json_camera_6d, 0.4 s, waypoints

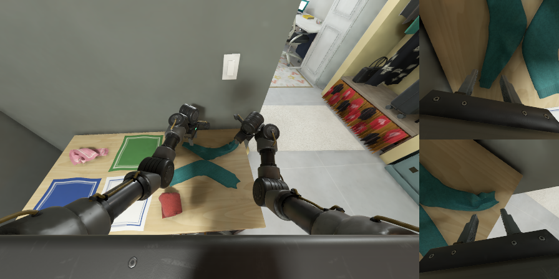R 174 -3 800, -6 34 94, 69 -67 28, 50. L -96 2 827, 0 61 79, -30 76 -58, 50. Base. Head 0 52. Camera 1511, 0 -61 -79
{"right": {"position": [0.174, -0.003, 0.800], "rotation": [-0.725, -0.662, 0.190, 0.687, -0.670, 0.283], "gripper": 0.050}, "left": {"position": [-0.096, 0.002, 0.827], "rotation": [0.955, 0.233, -0.182, -0.296, 0.756, -0.585], "gripper": 0.050}, "base": [0.000, 0.000, 0.000], "head": [0.000, 0.909]}

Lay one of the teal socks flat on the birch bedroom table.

{"right": {"position": [0.154, -0.011, 0.821], "rotation": [-0.974, -0.220, 0.049, 0.217, -0.861, 0.461], "gripper": 0.050}, "left": {"position": [-0.096, 0.002, 0.827], "rotation": [0.955, 0.233, -0.182, -0.296, 0.755, -0.585], "gripper": 0.050}, "base": [0.000, 0.000, 0.000], "head": [0.000, 0.909]}
